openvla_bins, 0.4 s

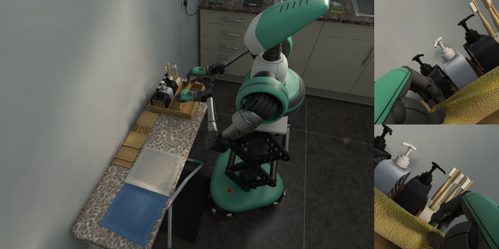R 26 -293 1624, -45 52 73, -87 -45 -21, 1, tips 18 44 122, 23 60 125, 6 59 125, -10 43 56, -22 42 51. L -36 -148 1503, -40 42 81, 84 52 15, 3, tips 16 -43 122, 24 -60 125, 6 -60 126, -10 -43 56, -22 -42 51. Base. Camera 1903, -5 -65 -76

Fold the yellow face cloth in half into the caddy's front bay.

140 138 134 125 136 121 0 128 128 128 128 128 128 128 128 128 128 128 128 128 128 128 140 139 135 124 134 123 0 128 128 128 128 128 128 128 128 128 128 128 128 128 128 128 128 128 128
